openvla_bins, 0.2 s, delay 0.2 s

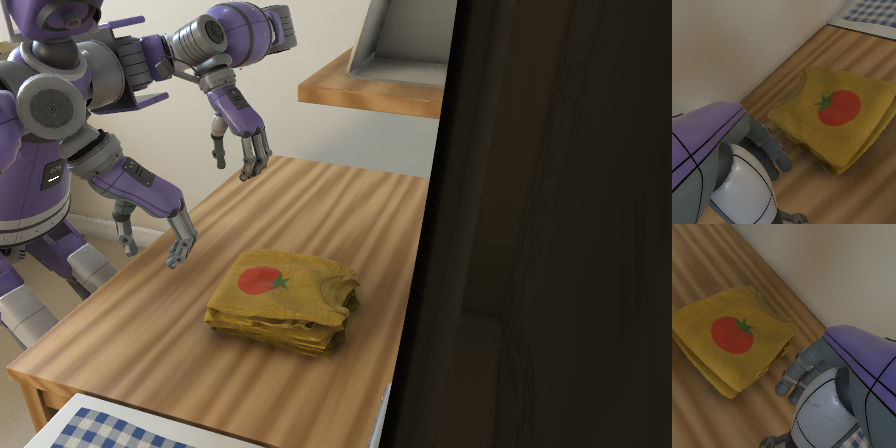R -247 33 745, -15 84 51, 98 8 16, 40, tips 15 20 125, 21 74 126, 4 74 126, -13 75 121. L -182 -100 983, -16 85 50, -84 -38 39, 41, tips 15 -19 124, 21 -75 125, 4 -74 125, -12 -75 122. Base. Camera 592, 3 -87 -49

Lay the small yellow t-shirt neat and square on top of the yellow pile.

done
